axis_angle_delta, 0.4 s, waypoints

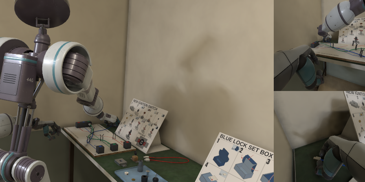R 945 73 802, 59 7 -81, 23 -97 8, 7, tips 24 39 133, 26 78 135, 9 54 93. L 466 251 810, 27 -49 -83, -96 -10 -26, 10, tips 24 -37 134, 26 -79 135, 8 -54 93. Base. Camera -975 -980 1481, 90 41 -17, 42 -91 6

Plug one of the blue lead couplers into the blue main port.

right position: -0.1 -0.1 -0.3; rotation: -0.93 -0.06 -0.36 0.3; gripper: 0.3; thumb: 0.0 -0.1 0.0; index: 0.0 -0.4 0.0; middle: 0.0 0.0 0.0
left position: 0.1 0.0 0.0; thumb: 0.0 -0.1 -0.1; index: 0.0 0.0 0.0; middle: 0.0 0.0 0.0
base: 0.0 0.0 0.0
